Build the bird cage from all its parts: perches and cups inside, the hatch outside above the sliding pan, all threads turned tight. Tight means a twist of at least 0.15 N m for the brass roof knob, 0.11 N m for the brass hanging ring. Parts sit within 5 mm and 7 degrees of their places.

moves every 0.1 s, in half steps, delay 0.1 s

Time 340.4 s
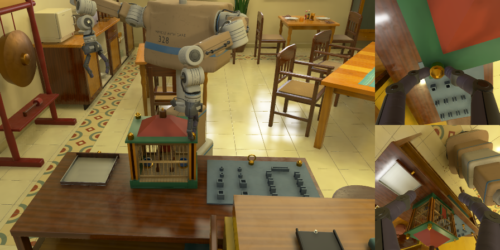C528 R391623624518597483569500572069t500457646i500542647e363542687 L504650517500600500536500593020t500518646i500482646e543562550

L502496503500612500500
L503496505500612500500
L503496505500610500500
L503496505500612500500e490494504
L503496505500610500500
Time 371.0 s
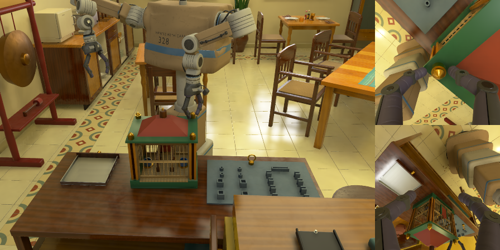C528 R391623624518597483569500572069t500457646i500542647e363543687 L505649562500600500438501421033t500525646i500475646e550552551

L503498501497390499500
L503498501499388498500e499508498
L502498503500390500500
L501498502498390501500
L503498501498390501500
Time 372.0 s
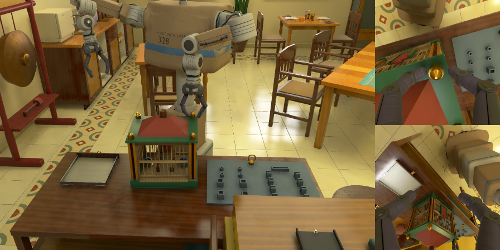C528 R391623624518597483569500572069t500457646i500542647e363543687 L505650562501600500598499482033t500525646i500475646e551556550

L502498503498388501500t500497500i500503500e503506498
L503498501500410500500t500496500i500504500
L503498501500432500500t500496500i500504500
L503496501500460500500t500496500i500504500
L504498502500484500500t500496500i500504500
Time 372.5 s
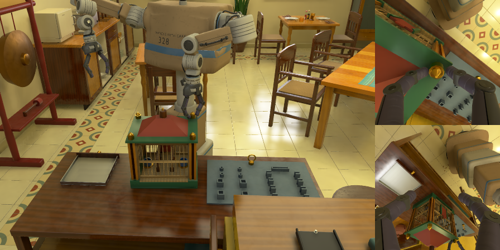C528 R391623624518597483569500572069t500457646i500542647e363543687 L505650562501600500580499561026t500521646i500479646e551557550

Lt500496500i500504500
Lt500496500i500499500
Lt500498499i500505498
L503498501500518500500t500494498i500512496
L503498501500542500500t500491496i500518493
L501498502501572502500i500515494
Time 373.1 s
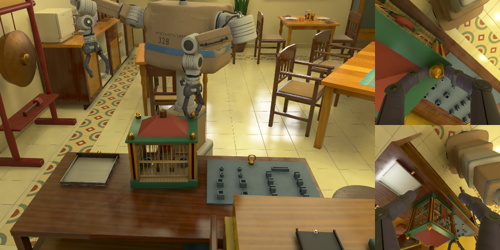C528 R391623624518597483569500572069t500457646i500542647e363543687 L505650562501600500581499559020t500517646i500481646e551558550

L501498502501596502500t500490496i500515495e498488501
L503496501500610500500
L503496501500610500500
L501498502500610500500
L501498502500610500500e492486503
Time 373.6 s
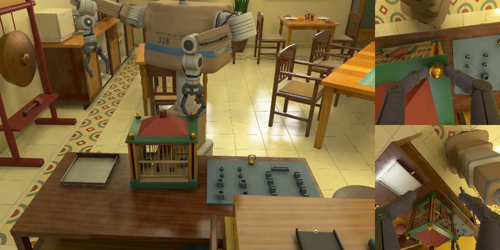C528 R391623624518597483569500572069t500457646i500542647e363543687 L505650562501600500597500477018t500517645i500482646e550555550

L503496501500610500500
L503496501500612500500
L501498502500612500500
L501498502500612500500e490486504
L503498501500610500500
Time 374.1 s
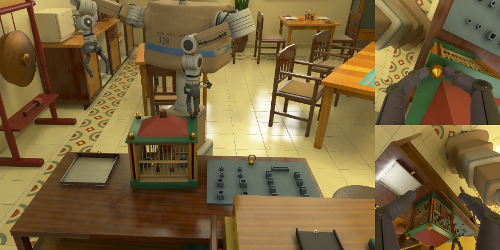C528 R391623624518597483569500572069t500457646i500542647e363543687 L504650562501600500529500404018t500517645i500482646e549553551

L503498501500610500500
L503498501500612500500
L504498502501610502500e492488505
L504498502501612502500
L504498502500610500500
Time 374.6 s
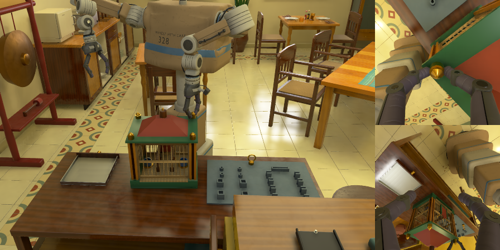C528 R391623624518597483569500572069t500457646i500542647e363543687 L504650562500600500432500426018t500517645i500482646e547549552

L504498502500610500500
L504498502500612500500
L504498502500610500500
L503498501500612500500e500502500
L503498501501614502500
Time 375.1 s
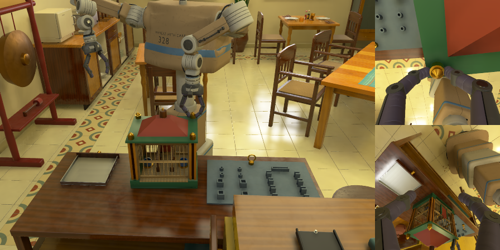C528 R391623624518597483569500572069t500457646i500542647e363543687 L504650562501600500402501519018t500517645i500482646e546547553

L503498501501612502500
L504498500500612500500e502498499
L503498501500610500500t500492497i500513495
L503498501500592500500t500496499i500505498
L503496501500570500500t500501500i500499500
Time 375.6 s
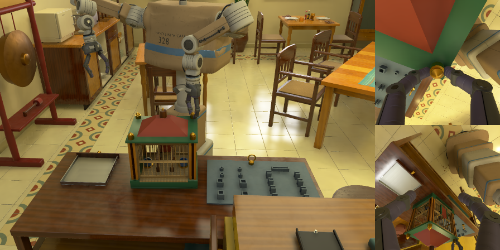C528 R391623624518597483569500572069t500457646i500542647e363543687 L505650562501600500467500594018t500517645i500482646e546547553

L504498502500540500500t500503500i500497500
L504498502t500504500i500495500
L504498502500484500500t500506500i500494500
L503498501500458500500
L503498501500428500500
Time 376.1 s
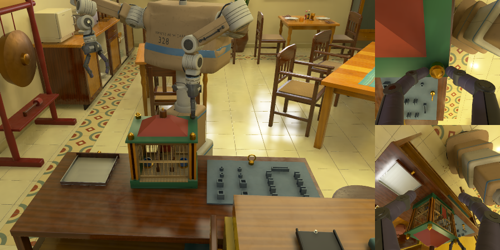C528 R391623624518597483569500572069t500457646i500542647e363543687 L505650562501600500495500600028t500522646i500477646e546546553

L503498501500402500500i500499500
L503498501498392501500
L504498502498390501500
L504498502500390500500
L504498502500388500500
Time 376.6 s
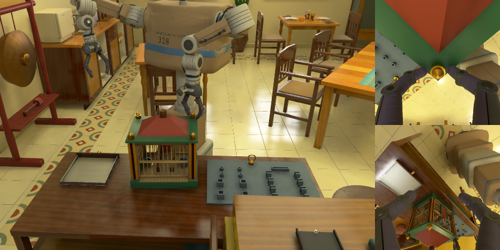C528 R391623624518597483569500572069t500457646i500542647e363543687 L505650562501600500421501561033t500525646i500475646e548550552

L503498501500390500500e499510498
L501498502498390501500
L501498502498388501500
L504498502500388500500
L503496501500386500500e503508498
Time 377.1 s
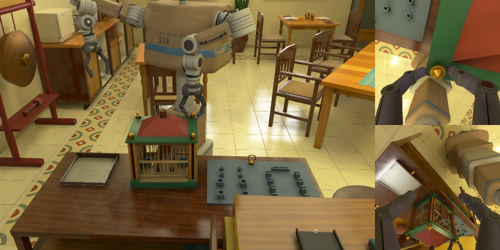C528 R391623624518597483569500572069t500457646i500542647e363543687 L504650562500600500407500464033t500525646i500475646e549553551

L503498501500390500500
L503498501500390500500
L503498501500390500500
L502498503500388500500e497506499
L504498502499388498500
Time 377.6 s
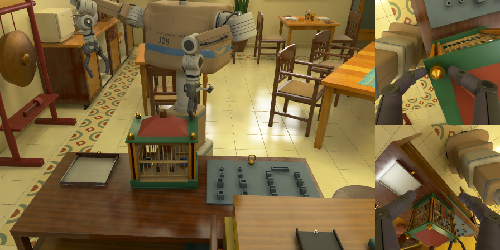C528 R391623624518597483569500572069t500457646i500542647e363543687 L505650562500600500485500401033t500525646i500475646e551556550

L503498501499390498500
L501498502500390500500e494496502
L503498501498388501500
L503498501498388501500e500500500
L504498502500390500500
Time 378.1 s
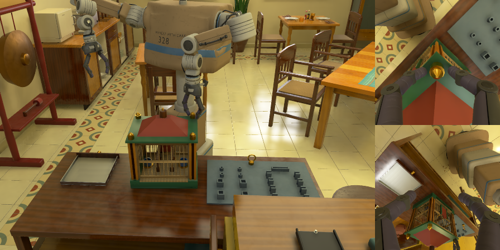C528 R391623624518597483569500572069t500457646i500542647e363542687 L504650562501600500577499437033t500525646i500475646e550556550

L502496503500390500500e502500499
L503498501500390500500e498490501
L503498501498390501500t500497500i500503500
L501498502498406501500t500496500i500505500
L504498502500432500500t500496500
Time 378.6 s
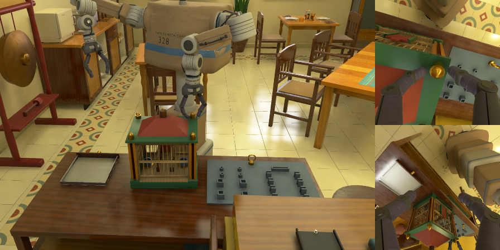C528 R391623624518597483569500572069t500457646i500542647e363543687 L504650562501600500594500535032t500524646i500475646e550556550

L503498501500458500500t500496500i500505500
Lt500496500i500505500
Lt500496500i500505500
Lt500501500i500505500
Lt500497499i500505498
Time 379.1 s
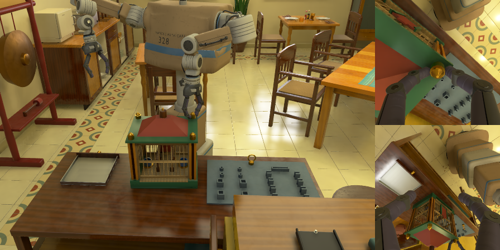C528 R391623624518597483569500572069t500457646i500542647e363543687 L504650562501600500577499563021t500519646i500482647e550557550

L504498502500518500500t500492497i500510496
L504498502500542500500t500487496i500514494e498490501
L501498502500572500500
L501496502500596500500i500516494
L501498502501610502500
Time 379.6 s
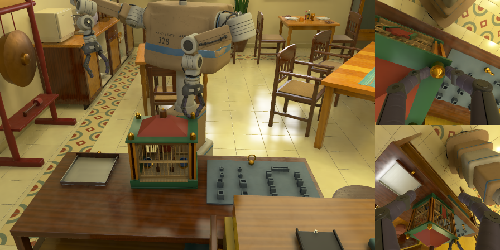C528 R391623624518597483569500572069t500457646i500542647e363543687 L504650562501600500596499528018t500518646i500483646e550556550

L502498503501610502500e495488503
L504498502500612500500
L504498502500612500500
L502498503500610500500
L504498502500614500500e489488505
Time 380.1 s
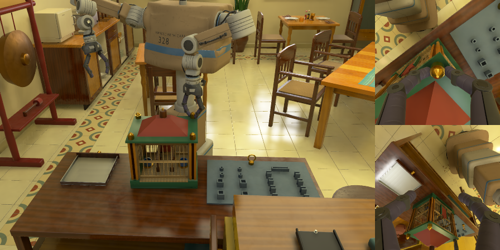C528 R391623624518597483569500572069t500457646i500542647e363543687 L504650562500600500574500433018t500518646i500483646e549553551

L503498501500612500500
L504498502500612500500
L504498502500610500500
L504498502500610500500e493486504
L504498500500610500500
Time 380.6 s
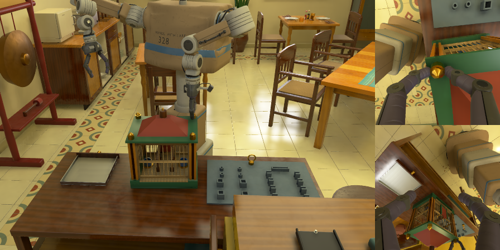C528 R391623624518597483569500572069t500457646i500542647e363543687 L504650563500600500479500402018t500518646i500483646e548551551

L506498501500612500500
L506498501500610500500
L504498500500610500500e492486505
L504498500500610500500
L504498500500614500500e503504498
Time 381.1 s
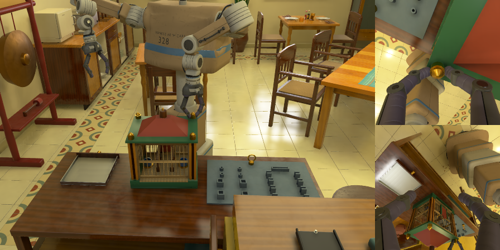C528 R391623624518597483569500572069t500457646i500542647e363543687 L505650562500600500405500468018t500518646i500483646e547547553

L504498500500612500500
L504498500500610500500
L502498499500610500500
L502498499500610500500e501506497
L502498499500612500500
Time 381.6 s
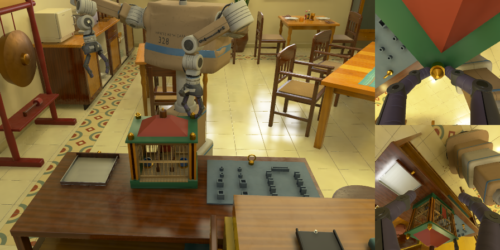C528 R391623624518597483569500572069t500457646i500542647e363543687 L505650562501600500424501566018t500518646i500483646e546547553

L503498501500610500500t500491496i500513495
L503498501500592500500t500496499i500506498
L503498501502570499500t500501500i500499500
L503498501500542500500t500503500i500497500
L503498501t500504500i500496500
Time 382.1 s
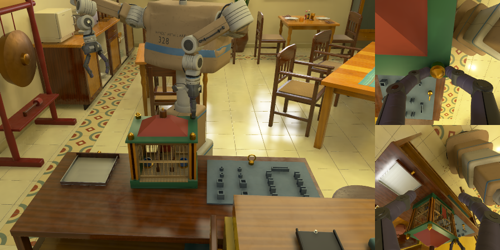C528 R391623624518597483569500572069t500457646i500542647e363543687 L505650562501600500497500600021t500520646i500482647e546546553

L503498501500484500500t500506500i500493500
L504498502500458500500
L504498502500428500500
L503496501500402500500i500499500e503508498
L503498501500392500500
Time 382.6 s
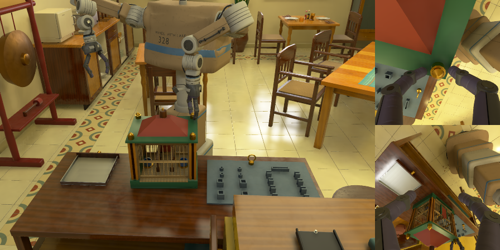C528 R391623624518597483569500572069t500457646i500542647e363543687 L505650562501600500461500592034t500526646i500475647e547547552

L502498503498390501500
L502498503498388501500t500499500
L503498501500390500500e501508497
L503498501500388500500
L504498502500386500500
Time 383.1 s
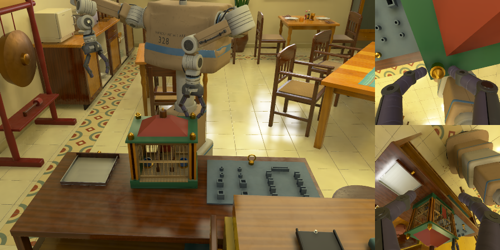C528 R391622624518597483569500572069t500457646i500542647e363543687 L505650562500600500401500514034t500525646i500475647e548550552

L504498502498388501500
L503498501498388501500
L501498502500390500500e497508499
L501498502500390500500
L503498501500388500500
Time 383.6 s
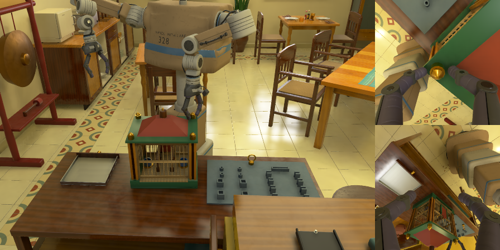C528 R391623624518597483569500572069t500457646i500542647e363543687 L505650562500600500438500422034t500525646i500475647e550553551

L504498502500388500500
L504498502500390500500
L502498503500390500500e497506499
L503498501500388500500
L503498501500388500500
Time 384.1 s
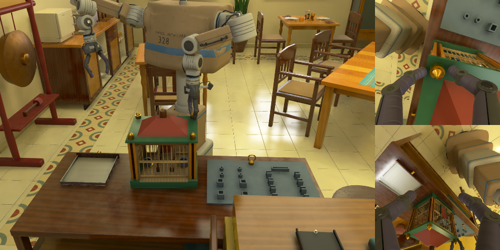C528 R391623624518597483569500572069t500457646i500542647e363543687 L505650562500600500536500407034t500525646i500475647e550556550

L501498502500388500500e494500502
L502498503500388500500e490488504
L504498502500390500500
L504498502500388500500
L503498501500390500500
